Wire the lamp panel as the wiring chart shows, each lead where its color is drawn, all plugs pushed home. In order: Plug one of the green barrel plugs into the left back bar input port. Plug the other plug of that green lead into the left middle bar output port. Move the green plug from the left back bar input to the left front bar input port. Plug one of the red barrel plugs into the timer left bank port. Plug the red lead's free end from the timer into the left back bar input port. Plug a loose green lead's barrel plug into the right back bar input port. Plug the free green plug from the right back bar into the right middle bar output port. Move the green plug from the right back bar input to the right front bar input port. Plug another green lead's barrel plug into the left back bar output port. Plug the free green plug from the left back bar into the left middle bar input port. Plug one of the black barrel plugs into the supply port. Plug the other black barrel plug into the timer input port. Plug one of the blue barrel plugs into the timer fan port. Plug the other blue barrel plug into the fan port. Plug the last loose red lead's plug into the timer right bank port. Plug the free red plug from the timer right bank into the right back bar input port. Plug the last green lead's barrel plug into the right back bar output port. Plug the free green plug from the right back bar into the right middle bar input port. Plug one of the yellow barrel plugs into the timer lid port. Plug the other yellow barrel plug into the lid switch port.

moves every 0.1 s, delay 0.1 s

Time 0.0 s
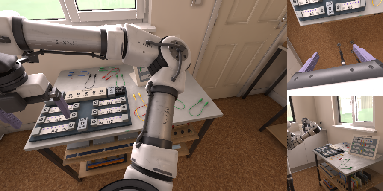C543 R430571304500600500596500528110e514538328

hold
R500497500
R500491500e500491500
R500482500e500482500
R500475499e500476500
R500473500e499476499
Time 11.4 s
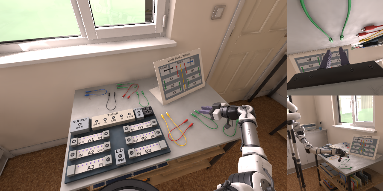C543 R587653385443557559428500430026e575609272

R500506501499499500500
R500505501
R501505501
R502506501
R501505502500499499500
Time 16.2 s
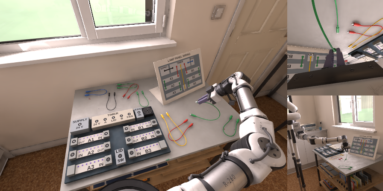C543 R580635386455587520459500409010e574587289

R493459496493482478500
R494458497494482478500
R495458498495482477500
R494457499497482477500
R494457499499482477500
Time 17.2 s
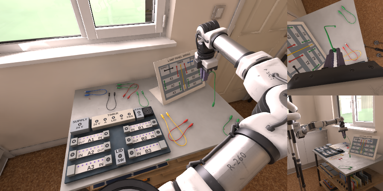C543 R572592385529595507522501402010e567547292

R475468505504486485500e496488497
R468474507504487488500e497495501
R462477508505487489500e496498505
R456483508504489492500e493498510
R451487509503490494500
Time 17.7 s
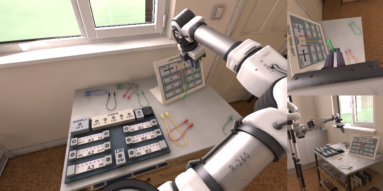C543 R559579387546586522543500410010e565541291

R444492510502491497500
R439496510501492499500
R436498510500493500500
R435499510500493500500
R434500510500493500500
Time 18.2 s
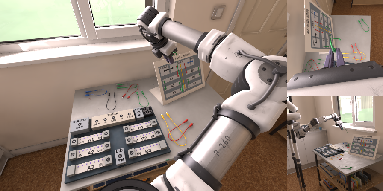C543 R527574393547582533558500418010e556537301

R434500510500493500500
R434500511500493500500e465501530
R434500511501493500500e463503530
R434501511500493500500
R434500510500493500500
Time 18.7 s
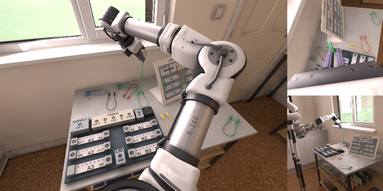C543 R493575398543582539567500426010e539537316

R433500510500493500500
R434500510501493500500
R437503510501493501500
R441506509501493501500
R446512508500493500500
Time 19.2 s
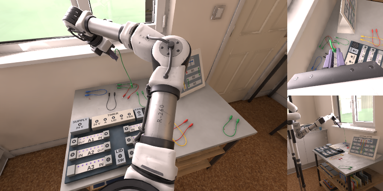C543 R459575403538582543576500434010e515538327

R452517507500493500500
R459523506500494500500
R465528506501494500500
R471534505501494500500
R476539503500494500500
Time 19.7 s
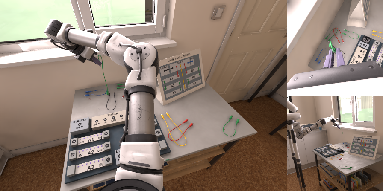C543 R437586406533582547582500443010e497544333

R484541502500495501500e494523508
R489541501500496501500
R494538501500496500500
R496534501500497500500
R498529500500497500500
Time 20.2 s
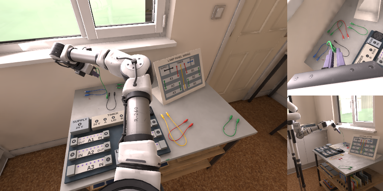C543 R430607407529582550587500450010e494554336

R498523500
R499514500
hold
hold
hold
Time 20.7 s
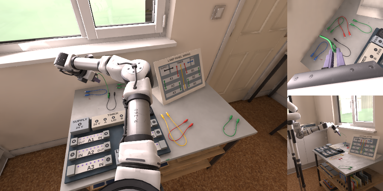C543 R430615407528582550588500452010e494558337

R500504500500499501500
R500508500
R502510494
R503509487
R505510478
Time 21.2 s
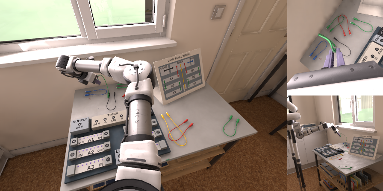C543 R430618405527582551588501452010e495559337

R506512471
R509516462
R510519456e520505499
R511521453
R511521452
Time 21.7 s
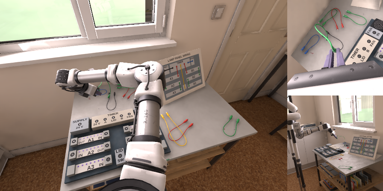C543 R434625387527582551588501453010e504560337

R511521452
R511521452
R511521452
R510521453e507512501
R509520455499500500500
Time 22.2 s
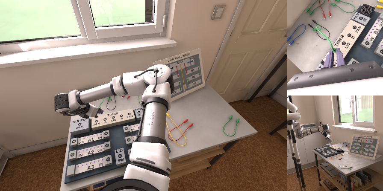C543 R440636363527582551588501453010e511562336

R509518459
R508515465
R506512472
R504509481
R503505488e496496500
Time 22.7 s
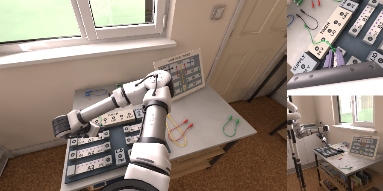C543 R444644346527582551588501453010e512568337

R501502495e497493500
hold
R500500500
hold
hold
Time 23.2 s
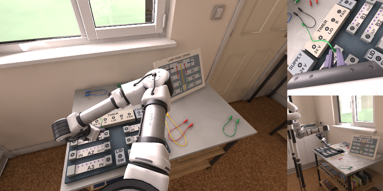C543 R444645343527582550588500453010e511566337

R502505500
R505510501
R505513501
R503511501
R502509500
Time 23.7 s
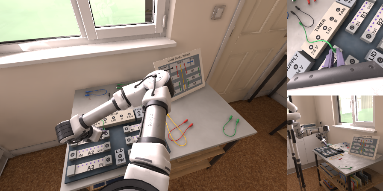C543 R446649343527582550588500453010e511568337

R501507500
R500506500
R500507500
R500508499
R500510499
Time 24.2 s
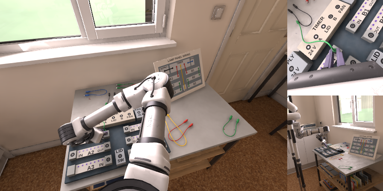C543 R446653343527582551588500452010e511570337

R500511499
R500512499
hold
hold
R500505499
R500502499
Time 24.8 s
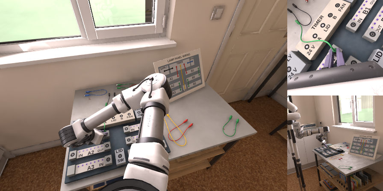C543 R446655344527581552588501452010e509571338

R500500499
R500499498
hold
hold
R500500500500500500500
hold
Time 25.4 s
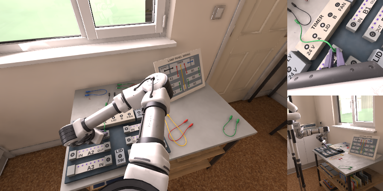C543 R446655343527582551588501452010e511571337

hold
hold
R500500500500500500516
hold
hold
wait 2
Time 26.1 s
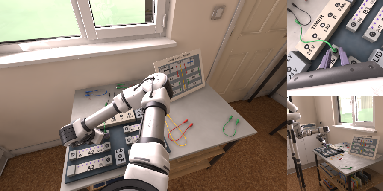C543 R446655343527582551588501452026e510571337

hold
R499498499
R498494496
R497490493499501499500
R496488492499502499500
R495486494499505500500
R496486496499510500500e490487501
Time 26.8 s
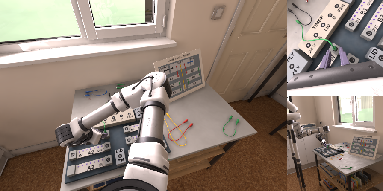C543 R445652341528582550588500452026e509569337

R496487500499515500500e483478500
R497490505499520501500e482476499
R498494509499524501500e487487500
R500497513498527501500e491499501
R500500514498529501500e488495500
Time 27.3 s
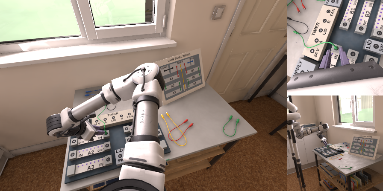C543 R444645342540583539570500429026e502561337

R500500516499530502500e491496500
R499500516499530502500e493503501
R498500515499529502500
R498500515500529502500
R498500515500529502500
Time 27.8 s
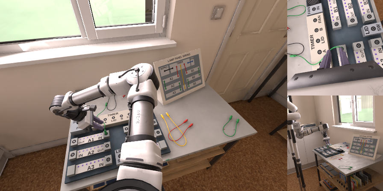C543 R443645350551585511524498403026e498562338

R498501515500530502500
R497500515500530502500
R496500515501529502500
R496500516501529502500
R496500516501529502500
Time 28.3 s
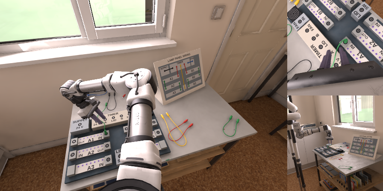C543 R441645357547587485472499404026e496568338

R496500516501530502500
R495500517502530502500
R495500517502529502500
R495500517502529501500
R495500518502530501500
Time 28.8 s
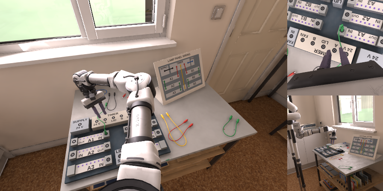C543 R439645366530589466427498432026e496572339

R495500518502530501500
R495500518503529501500
R494500518503529501500
R494500519503529500500
R495500520502530500500
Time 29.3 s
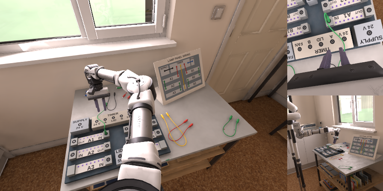C543 R436645375508591459402499478026e497575339

R495500520502530500500
R496500520502530500500
R495500520503529499500
R495500521503529499500e507504500
R495500521502529499500
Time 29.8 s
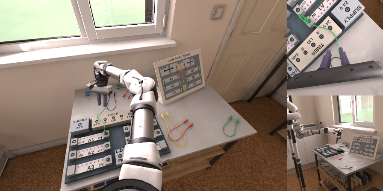C543 R434645386488592464405499531026e499576339

R496501521502530499500
R496500521502530499500
R496502521502530498500
R497503521502530498500
R497504519502528498500
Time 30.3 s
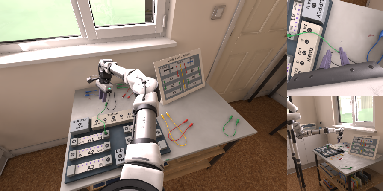C543 R431645396474594477434500575026e501576339

R498504517501524498500
R498504514500519499500
R498503510500515499500
R500502507501510499500
R500500503501505499500
